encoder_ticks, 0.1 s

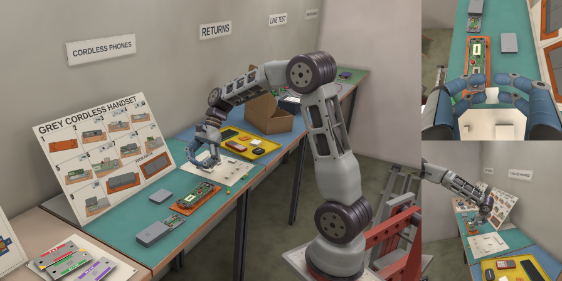R joints 76 18 104 36 71 -30, 568 -429 879, 51 26 -82, 46 -89 1, 11, tips 18 -16 129, 18 11 128, -18 18 131, -18 -17 131. Torso joints 178. Base. Camera 1078 524 1467, -46 -79 -41, -87 50 2
2915,2251,3232,2460,2855,1711,11,18,-16,129,18,11,128,-18,18,131,-18,-17,131,178,0,0,2048

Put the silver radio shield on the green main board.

2877,2214,3309,2483,2806,1719,11,18,-16,129,18,11,128,-18,11,128,-18,-11,128,178,0,0,2048
